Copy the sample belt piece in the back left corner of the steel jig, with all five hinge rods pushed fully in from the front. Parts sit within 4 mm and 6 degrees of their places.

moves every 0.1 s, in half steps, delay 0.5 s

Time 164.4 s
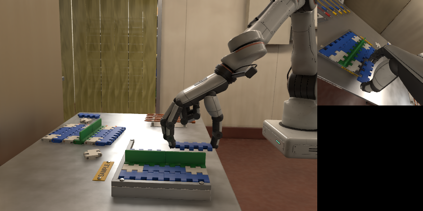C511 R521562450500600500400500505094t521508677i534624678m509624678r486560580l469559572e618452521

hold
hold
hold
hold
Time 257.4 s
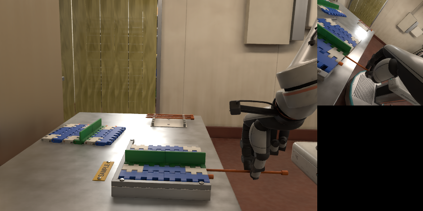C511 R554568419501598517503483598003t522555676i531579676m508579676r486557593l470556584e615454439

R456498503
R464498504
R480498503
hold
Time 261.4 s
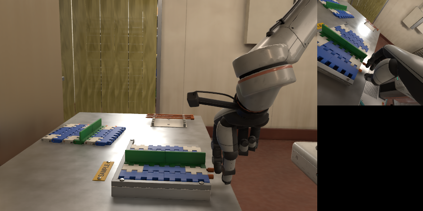C511 R535568415501600509505491599021t521545677i534587678m508587678r486557593l470556584e606458437

hold
Ri500501500
hold
R506498502t500505500i500497501m500495500
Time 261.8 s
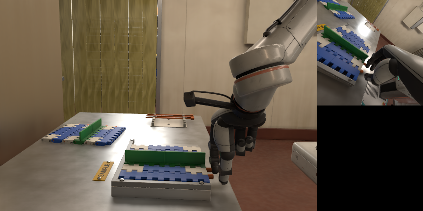C511 R534568415500600509505491599021t521545677i534587678m508587678r486557593l470556584e605459437

R515498501
R515486505i500496500
R508462513t500502499i500498499
R499444538t500502499m500499499r500500498l500500498
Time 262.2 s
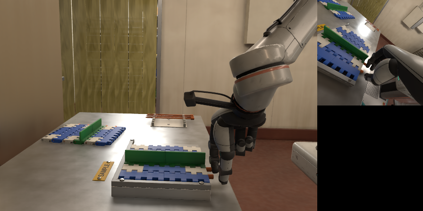C511 R534568415500600509505491599021t521545677i534587677m508587678r486557593l470556584e606459437

R491438571503500499500t500500501i500499500m501500500r500500501l500499500
R488444598504500499500t500500501r500500501l500500501
R488458610504500499500
R487470619504500499500
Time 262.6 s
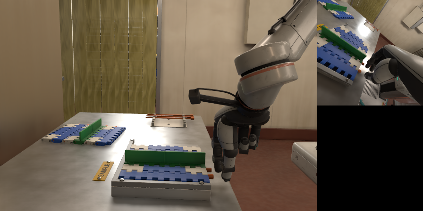C511 R536566416500600509505491599012t521550677i534584678m508582678r486557593l470556584e607458438

R486478620506500500500
R486484622
R486490622506502500500
R485494624508502501500
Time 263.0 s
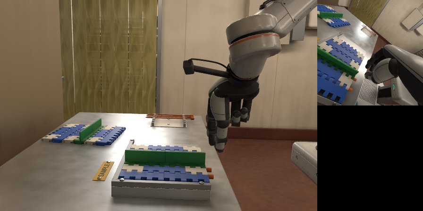C511 R534554432500600510505490599011t521550677i534583678m509582678r486557594l470555585e613452447

R486498622508500501500
R486500620506500500500
R485502624506500500500
R485504624508500501500
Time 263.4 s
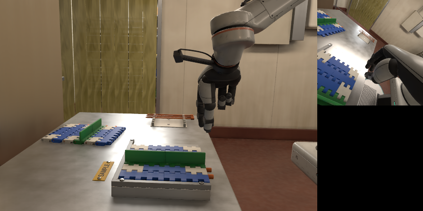C511 R530550459500599511505489599011t521550677i534583678m509582678r486557594l470556585e618447458

R486506622
R486508620506500502500
R486512622508500503500
R484514622508500501500
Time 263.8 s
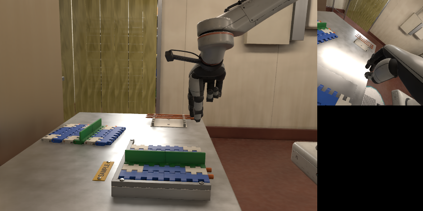C511 R527549486501599514505486599011t521551677i534583678m509582678r486557594l470556585e620446464

R484514622508500501500
R486518620
R485520618506500502500
R486526616508500503500
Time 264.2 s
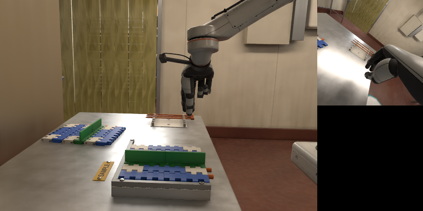C511 R523551513501599517505483598011t521551677i534583678m509582678r486557594l470556585e619446470

R487530612508500503500
R489532590506500502500
R493530559506500502500
R497524533
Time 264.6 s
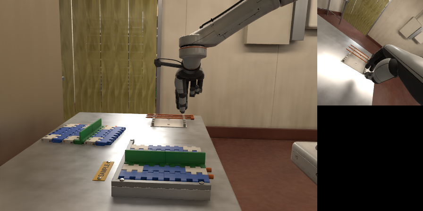C511 R520555539502598520505480598011t521551677i534583678m509582678r486557594l470556585e612448476

hold
hold
hold
hold
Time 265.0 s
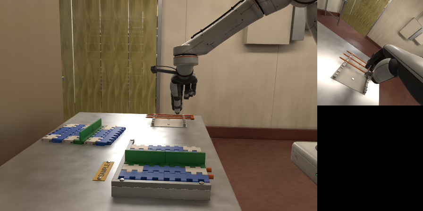C511 R517561561502598522505478597011t521551677i534583678m509582678r486557594l470556585e604453484

hold
hold
hold
hold
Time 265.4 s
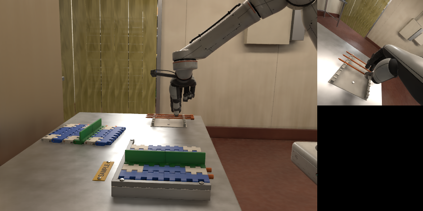C511 R516563564501597524505476597011t521551677i534583678m509582678r486557594l470556585e602454486

R501510498
R499522497
R499524497
R501518498500502500500
R503516499
R503514499500500500500
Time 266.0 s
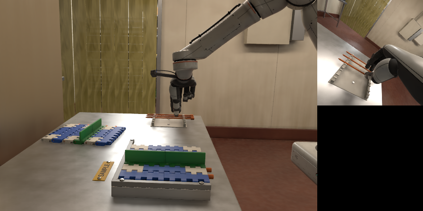C511 R516563564501597524505476597011t521551677i534583678m509582678r486557594l470556585e602455486

R503508499
hold
hold
Rt500505499i499498499m499498499
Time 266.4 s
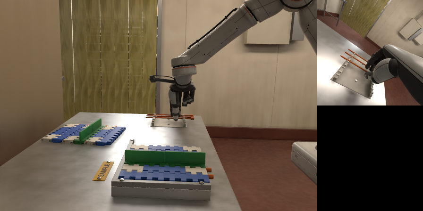C511 R516569564501597524506476597011t521551677i534583678m509582678r486557594l470556585e599456487

R502498501
Rt501505499i499498499m499498499
Rt501505499i499498499m499498499
Ri499498499m499498499
Ri499498499m500498499
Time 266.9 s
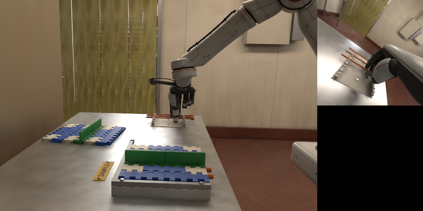C511 R516570564501597524505476597011t521551677i534583678m509582678r486557594l470556585e598457487

Rt500503499i499498499m500498499
Ri499498499
Ri499498499
Ri499498499
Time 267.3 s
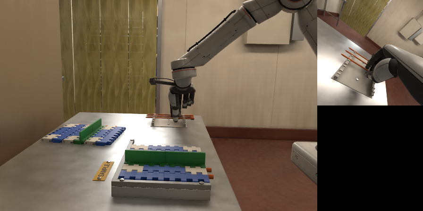C511 R516570564501597524505476597004t522555676i532580676m508580677r486557594l470556585e598457487

hold
hold
R503488499
R503478497
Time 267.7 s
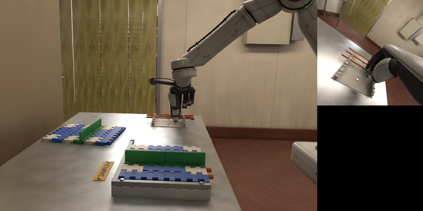C511 R516570564501597524505476597003t521555676i531579676m508579676r486557594l470556585e598457487

R509466482
R514460462
R525460430
R535466402498500499500
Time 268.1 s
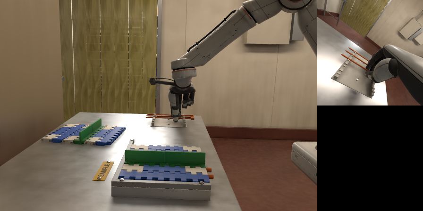C511 R516570564501597524505476597003t521555676i530579675m508579676r486557594l470556585e598457487

R541472387
R541480385
R542486383496500499500
R542490383
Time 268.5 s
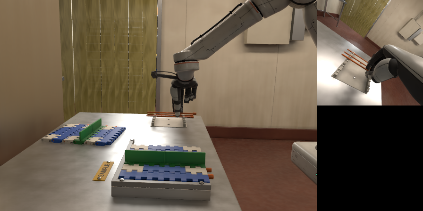C511 R518563558501597524505476597003t521555676i530579675m508579676r486557594l470556585e603454484

R543492382494500498500
R543494382
R542496383494500498500
R542500383
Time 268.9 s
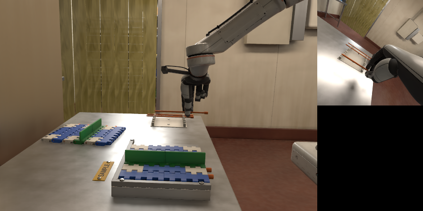C511 R526557533500597524505476597003t521555676i530579675m508579676r486557594l470556585e614448475

R543502382494500498500
R542504383
R541504385494500498500
R543506382
